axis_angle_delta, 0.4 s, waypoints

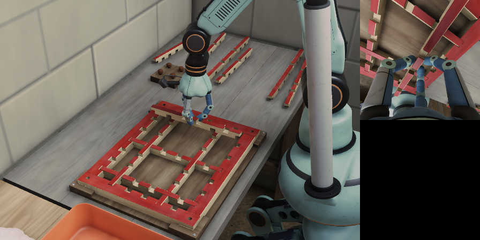R 290 130 77, -1 6 -100, 2 -100 -6, 16, tips 0 -19 146, 12 9 144, -12 9 145. Base. Camera -245 1161 889, 40 -71 -58, -87 -49 0

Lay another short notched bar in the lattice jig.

position: 0.0 0.3 -0.9; rotation: 0.87 0.14 -0.47 0.3; gripper: 0.2; thumb: 0.0 0.6 -0.3; index: -0.3 -0.3 -0.2; middle: 0.3 -0.3 -0.2
base: -0.1 0.0 0.0
